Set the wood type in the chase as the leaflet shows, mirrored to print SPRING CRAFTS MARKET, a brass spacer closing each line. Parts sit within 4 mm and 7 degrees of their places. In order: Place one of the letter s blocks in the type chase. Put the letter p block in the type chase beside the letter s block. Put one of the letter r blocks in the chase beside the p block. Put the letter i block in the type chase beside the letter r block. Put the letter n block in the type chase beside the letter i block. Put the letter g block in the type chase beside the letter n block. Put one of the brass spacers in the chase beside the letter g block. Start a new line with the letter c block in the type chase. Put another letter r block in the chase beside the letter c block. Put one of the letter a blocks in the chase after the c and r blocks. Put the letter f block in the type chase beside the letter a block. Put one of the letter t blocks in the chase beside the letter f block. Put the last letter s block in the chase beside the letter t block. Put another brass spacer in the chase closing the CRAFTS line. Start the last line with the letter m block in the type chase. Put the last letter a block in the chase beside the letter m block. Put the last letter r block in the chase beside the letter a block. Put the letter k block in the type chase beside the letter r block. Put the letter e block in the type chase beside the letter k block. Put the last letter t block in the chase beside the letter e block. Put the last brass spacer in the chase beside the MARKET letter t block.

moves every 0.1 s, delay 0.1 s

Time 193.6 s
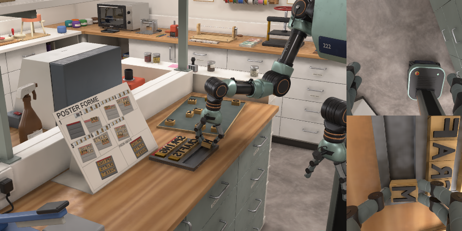C521 R535680647490599507413488548038t500472645i512527646m488527646e609629684 L615663530500600500448500585126t500575645i512426647m488426647e680629570

R499502503496500493500
R499502504496500494500
hold
R501500501499500499500
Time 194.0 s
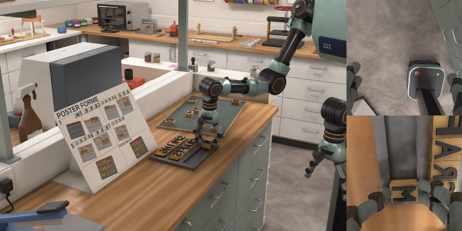C521 R535681647498600502413497549038t500472645i512527646m488527646e604628686 L615663530500600500448500585126t500575645i512426647m488426647e680629570

hold
hold
Rt500507498i500495499m500494498
R501498501t500502500i500498500m500498500
Rt500499500i500501500m500501500
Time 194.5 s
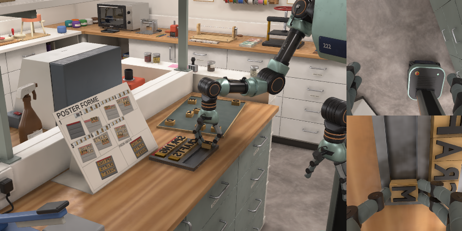C521 R535681647500600500413500549038t500472645i512527646m488527646e604628687 L615663530500600500448500585126t500575645i512426647m488426647e680629570

R501498501t500498500i500502500m500502500
R501497501t500498500i500503500m500503500
R501494501i500502500m500502500
R500488501i500501500
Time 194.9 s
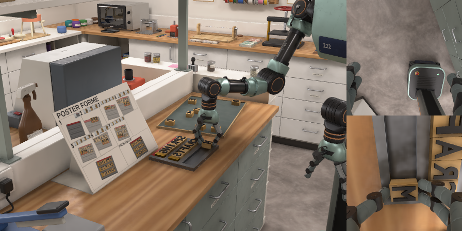C521 R535681647500600500413500549042t500470645i512529646m488529647e604628687 L615663530500600500448500585126t500575645i512426647m488426647e680629570

R500483501t500499500m500501500
R500483506i500501500
R499485513500499500500t500499500m500501500
R497491524500498500500
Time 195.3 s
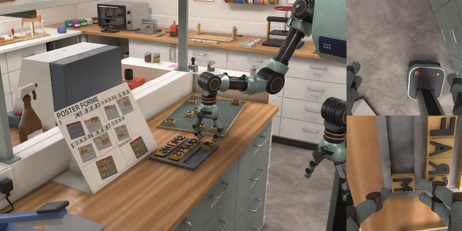C521 R534675648500600500413500549044t500469645i512530646m488530647e603627688 L615663530500600500448500585126t500575645i512426647m488426647e680629570

R495496535500498500500
R493499547500498500500
R491499556500497500500
R489499563500496500500
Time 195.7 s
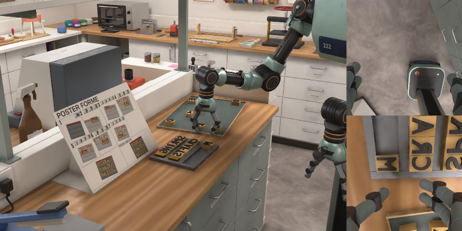C521 R532673662500600500411500546045t500468645i512530646m488530647e601627700 L615663530500600500448500585126t500575645i512426647m488426647e680629570

R490499564500496500500
R490499565500496500500
R490499565500496500500
R490499564500496500500
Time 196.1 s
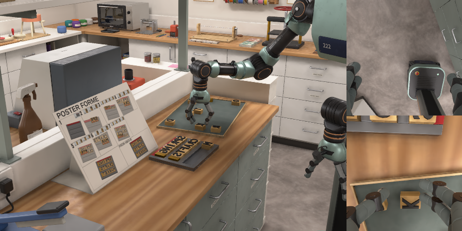C521 R528673689500600501409500541045t500468645i512531646m488530647e599620725 L615663530500600500448500585126t500575645i512426647m488426647e680629570

R490499564500497500500
R490498561500497500500
R491498559500497500500
R493499550500497500500
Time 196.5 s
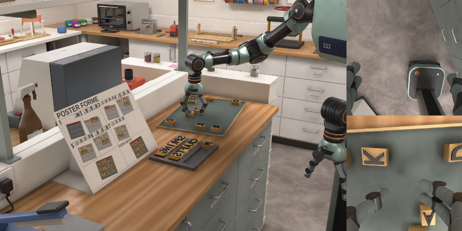C521 R523673716500600500407500536045t500468645i512531646m488530647e597606744 L615663530500600500448500585126t500575645i512426647m488426647e680629570

R495499540500497500500
R496498528
R498498518
R500499509
